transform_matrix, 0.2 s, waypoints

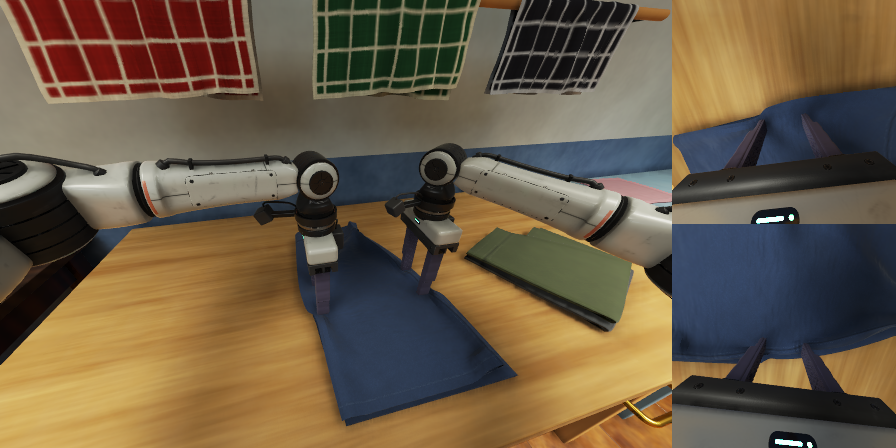R 530 -179 821, 0 0 -100, 98 21 0, 66. L 483 33 820, 0 0 -100, 98 22 0, 66. Base. Head 0 32. Camera 160 0 1195, 85 0 -53, 0 -100 0
right matrix: -0.210 0.978 0.000 0.530 0.978 0.210 0.000 -0.179 0.000 0.000 -1.000 0.821; gripper: 0.066
left matrix: -0.219 0.976 -0.001 0.483 0.976 0.219 0.003 0.033 0.003 0.000 -1.000 0.820; gripper: 0.066
base: 0.000 0.000 0.000
head: -0.002 0.559

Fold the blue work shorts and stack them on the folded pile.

right matrix: -0.221 0.975 0.003 0.530 0.975 0.221 -0.007 -0.179 -0.007 0.001 -1.000 0.817
left matrix: -0.219 0.976 0.002 0.483 0.976 0.219 -0.001 0.033 -0.002 0.002 -1.000 0.816
head: -0.009 0.559
